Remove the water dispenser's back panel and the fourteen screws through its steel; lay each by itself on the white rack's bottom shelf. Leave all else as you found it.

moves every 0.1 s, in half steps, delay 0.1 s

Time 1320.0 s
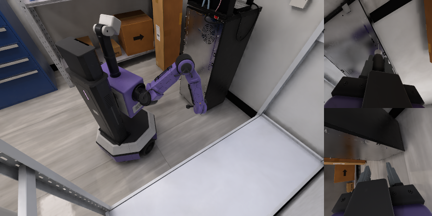C549 R570723465523550583539574445047e526618430 L504766560586500551463431563029e387720540

L500500500623500569500
L500500500620500569500e502498501
L500498500620500569500
L500498500620500569500e500500500
L500498500622500570500
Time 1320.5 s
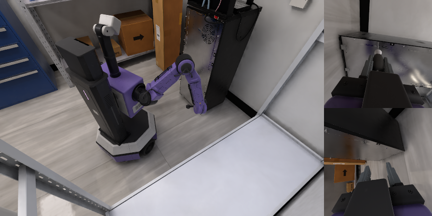C549 R570723465523550583539574445047e526618430 L504766560586500551508401488029e388719541

L500498500622500570500e500500500
L500498500622500570500
L500498500620500569500
L500500500620500569500e503498502
L500500500620500569500
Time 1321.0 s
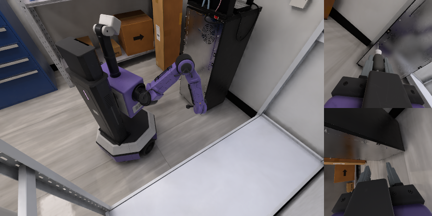C549 R570723465523550583539574445047e526618430 L504766560586501551546455423029e388719541

L500500500620500569500e503498500
L502498501622500570500
L502498501622500570500e503498500
L502498501617500567500
L503498502596500555500
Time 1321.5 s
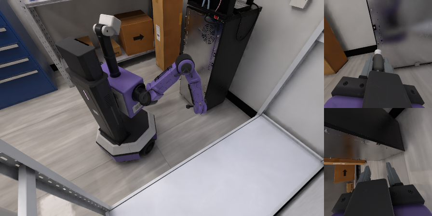C549 R570723465523550583539574445047e526618430 L504766560586501551545547424029e389718542

L506498505570500540500
L505498504541500522500
hold
hold
L503498502
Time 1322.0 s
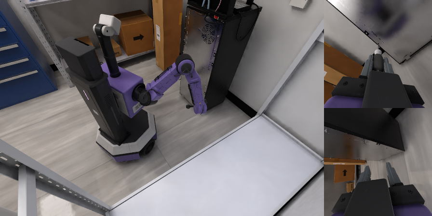C549 R570723465523550583539574445047e526618430 L505766561586500551527585455029e390718542

hold
hold
L505498504460500476500e501504496
L506498505421500453500
L506498505387500434500
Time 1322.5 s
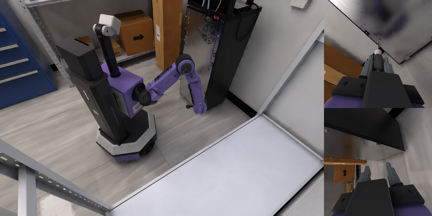C549 R570723465523550583539574445047e526618430 L505766561586500551530581450029e390718542

L506498505375500427500e501504496
L506498505370500424500e499506494
L506498505368500423500e499506494
L506498505367500421500e501504496
L506496505367500421500e500502497
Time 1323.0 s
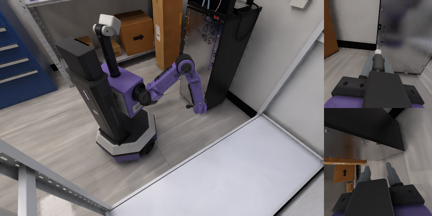C549 R570723465523550583539574445047e526618430 L505767561586500551551498414029e389719541

L506498505367500421500e500502497
L506496505368500423500e501502498
L505498506368500423500e501502498
L505496506368500423500e501502498
L506498505367500421500e502502497
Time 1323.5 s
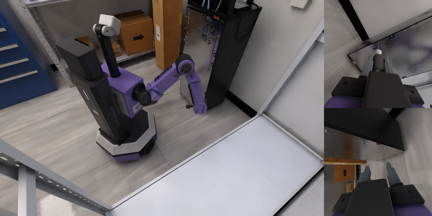C549 R570723465523550583539574445047e526618430 L505766561586500551525413458029e388720540

L506498505367500421500e504502495
L506498505367500421500e504502495
L506498505368500423500e504502495
L506498505368500423500e502502497
L506498505368500423500e504502498
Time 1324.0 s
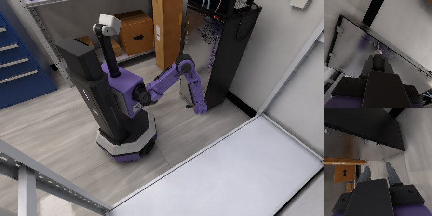C549 R570723465523550583539574445047e526618430 L505767561586500551475413542029e388720540

L506496505367500421500e504500498
L506496505367500421500e504500498
L506498505367500421500e502500497
L506498505367500421500e502502497
L506498505367500421500e502502497
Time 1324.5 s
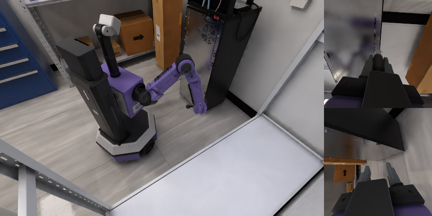C549 R570723465523550583539574445047e526618430 L504766561586500551449497586029e387721539

L505498504375500427500e501500498
L500498503416500449500
L497498500462500478500
L496498499502500501500
L498498499528500515500
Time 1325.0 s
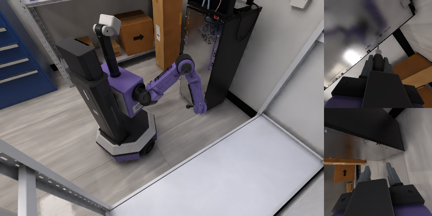C549 R570723465523550583539574445047e526618430 L504766560586500551460562568029e387721539

L498498499560500533500
L500498500587500550500e500500500
L500498500608500563500
L500498500617500567500e498502499
L500500500620500569500
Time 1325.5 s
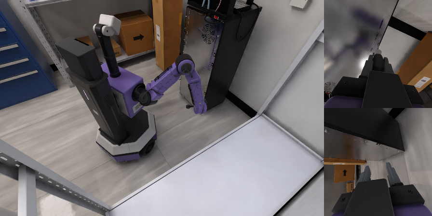C549 R570723465523550583539574445047e526618430 L504766560586500551449510586029e387721540

L500498500620500569500
L500498500620500569500e502498501
L500498500620500569500
L502500501620500569500e500500500
L502500501622500570500
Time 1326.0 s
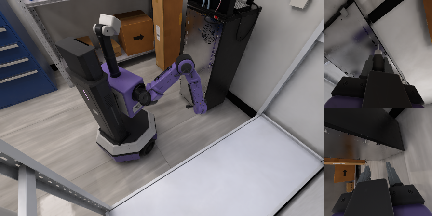C549 R570723465523550583539574445047e526618430 L504766560586500551463431563029e387720540

L500498500622500570500e500500500
L500498500622500570500
L500498500620500569500
L500500500620500569500e502498501
L500498500620500569500
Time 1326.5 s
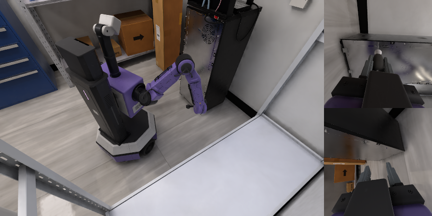C549 R570723465523550583539574445047e526618430 L504766560586501551513403480029e387720540

L500500500622500570500e500500500
L500498500622500570500
L500500500622500570500e503500500
L500498500620500569500
L500500500620500569500
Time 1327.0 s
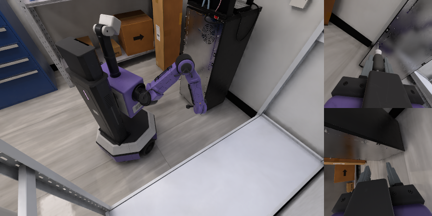C549 R570723465523550583539574445047e526618430 L504766560586500551548464420029e388719541

L500498500620500569500e502498501
L500498500622500570500
L500498500622500570500
L502498501617500567500e504498501
L503500502596500555500
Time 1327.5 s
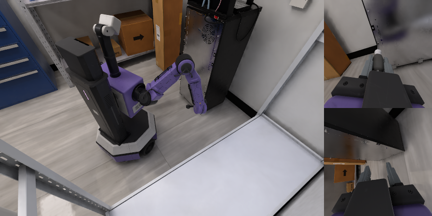C549 R570723465523550583539574445047e526618430 L504766560586501551542556429029e388718541

L506500505571500539500
L505498504541500522500
hold
hold
L503498502
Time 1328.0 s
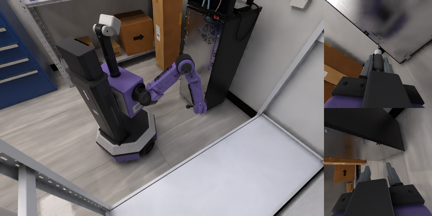C549 R570723465523550583539574445047e526618430 L504766561586500551526586457029e389718541

hold
hold
L505498504460500476500
L506498505421500453500e501504496
L506498505387500434500e499504494
L506498505376500426500e499504494
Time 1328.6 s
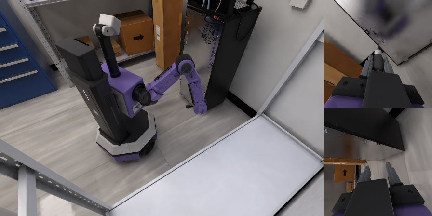C549 R570723465523550583539574445047e526618430 L504766561586500551533576445029e389718541

L506498505370500424500e500502497
L506498505368500423500e500502497
L506496505367502421500e500502497
L506496505367502421500e500502497
L506496505367500421500e501502498
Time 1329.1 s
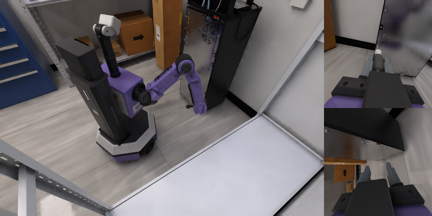C549 R570723465523550583539574445047e526618430 L504767560586500551551488415029e388719540

L506496505367500421500e501502498
L506498505368500423500e504502498
L506498505368500423500e502500497
L506498505368500423500e502500497
L506498505367500421500e502502497
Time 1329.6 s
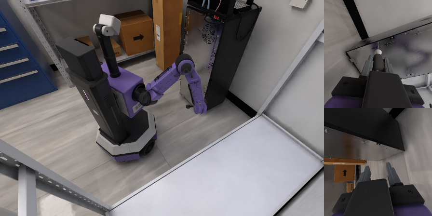C549 R570723465523550583539574445047e526618430 L504767560586500551521409465029e388720540

L506498505367500421500e502502497
L506496505367500421500e501500498
L506496505367500421500e504500498
L506496505367500421500e503500500
L505498506368500423500e504500498
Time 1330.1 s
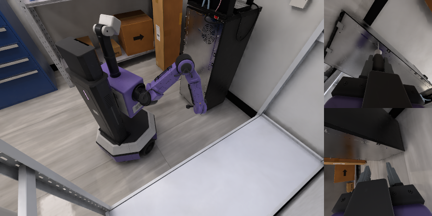C549 R570723465523550583539574445047e526618430 L504766560586500551475413542029e387721540

L506498505368500423500e502500497
L505498506368500423500e502500497
L506498505367500421500e502502497
L506498505367500421500e503500500
L505498504375500427500e503500500
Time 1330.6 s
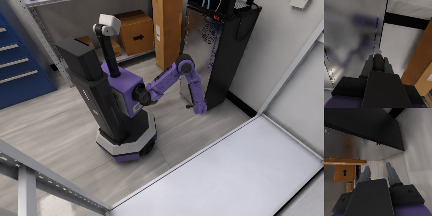C549 R570723465523550583539574445047e526618430 L504766560586499551449507586029e387721539

L502496501413500450500
L497496500460500476500
L496498499503500500500
L497498500530500517500
L498498499561500534500e498500499
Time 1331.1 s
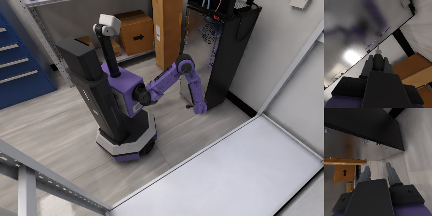C549 R570723465523550583539574445047e526618430 L504766560586500551460561568029e387721539

L500498500587500550500
L500500500607500560500e498502499
L500500500615500566500
L500498500620500569500
L500498500620500569500e502498501
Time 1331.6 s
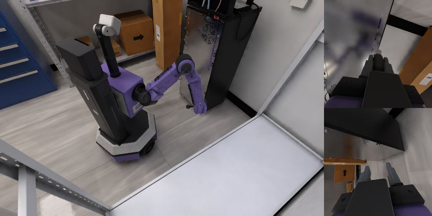C549 R570723465523550583539574445047e526618430 L504766560586500551449501586029e386721539

L500498500620500569500
L500498500621500568500e501500498
L502498501622500570500
L502498501622500570500e500500500
L500498500622500570500
